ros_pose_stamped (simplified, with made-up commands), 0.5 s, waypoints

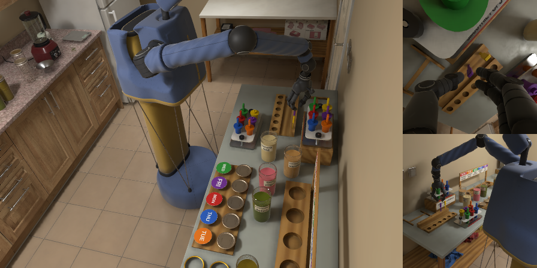R 771 125 163, -12 -6 -99, -58 -81 12, 24, tips 0 -24 177, 15 22 178, -15 23 178. Base. Camera 1188 -1380 1397, -44 59 -68, 86 50 -11
pose: {position: {x: 0.7705, y: 0.1251, z: 0.1629}, orientation: {x: 0.950, y: -0.306, z: -0.047, w: 0.046}}
gripper: {position: 0.0239}
thumb: {thumb_x: 0.0000, thumb_y: -0.0239, thumb_z: 0.1768}
index: {index_x: 0.0152, index_y: 0.0224, index_z: 0.1780}
middle: {middle_x: -0.0152, middle_y: 0.0226, middle_z: 0.1781}
base: {forward: 0.0000, left: 0.0000, turn_left: 0.000}

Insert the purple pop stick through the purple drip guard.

pose: {position: {x: 0.7669, y: 0.1240, z: 0.1213}, orientation: {x: 0.951, y: -0.302, z: -0.045, w: 0.050}}
gripper: {position: 0.0243}
thumb: {thumb_x: 0.0000, thumb_y: -0.0240, thumb_z: 0.1760}
index: {index_x: 0.0152, index_y: 0.0233, index_z: 0.1779}
middle: {middle_x: -0.0152, middle_y: 0.0230, middle_z: 0.1781}
